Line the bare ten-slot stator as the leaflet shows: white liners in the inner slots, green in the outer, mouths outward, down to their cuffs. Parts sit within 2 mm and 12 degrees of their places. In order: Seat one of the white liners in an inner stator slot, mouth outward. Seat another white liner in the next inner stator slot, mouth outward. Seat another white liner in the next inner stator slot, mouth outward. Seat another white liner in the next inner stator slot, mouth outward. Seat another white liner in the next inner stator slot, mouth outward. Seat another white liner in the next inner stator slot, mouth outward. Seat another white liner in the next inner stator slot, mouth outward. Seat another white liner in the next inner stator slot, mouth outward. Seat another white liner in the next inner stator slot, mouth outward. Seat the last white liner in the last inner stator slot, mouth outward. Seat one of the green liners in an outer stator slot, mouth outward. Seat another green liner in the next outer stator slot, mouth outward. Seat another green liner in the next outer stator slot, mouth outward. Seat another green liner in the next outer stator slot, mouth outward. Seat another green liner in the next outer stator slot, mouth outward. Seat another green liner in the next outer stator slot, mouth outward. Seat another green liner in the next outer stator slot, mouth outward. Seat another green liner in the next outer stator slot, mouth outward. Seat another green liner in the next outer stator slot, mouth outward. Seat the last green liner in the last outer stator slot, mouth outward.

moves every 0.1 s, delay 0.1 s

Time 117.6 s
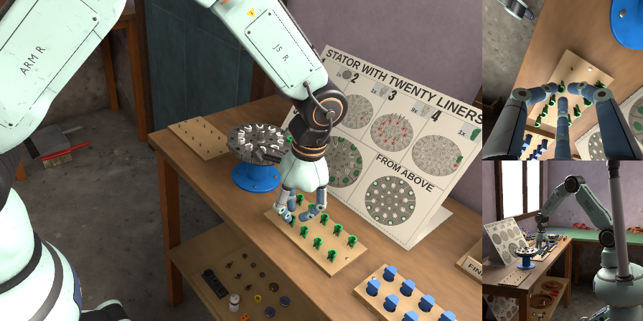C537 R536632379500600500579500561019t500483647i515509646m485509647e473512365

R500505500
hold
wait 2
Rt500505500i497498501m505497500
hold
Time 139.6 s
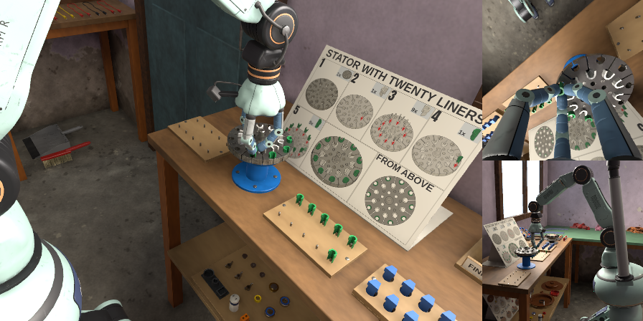C537 R516610405500600500549500587006t500488646i510505646m491504645e453500368

hold
R500503500t500503499i498498499m500499500
R500505501t500501500i499500500m501500500
R500504501t500498500i502501500m498501500
Rt500496500i504502500m496502500
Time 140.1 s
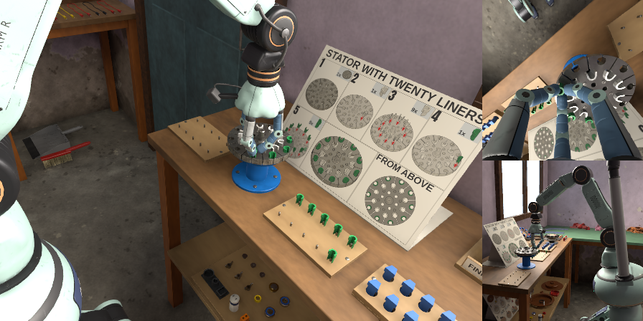C537 R516611406500600500549500587007t500487647i510505646m491504646e454500369

hold
hold
Ri504501501
Ri504502501
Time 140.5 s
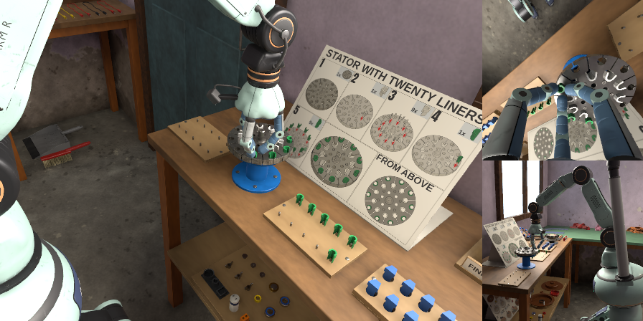C537 R516611406500600500549500587013t500483647i511506645m487506646e454501369

hold
Ri504502502
Ri504502502
hold
Ri504502502
Ri505502502
hold
R500500500i505503503
R501493498
R504486494
R514484481500502500500i501501500m499501500
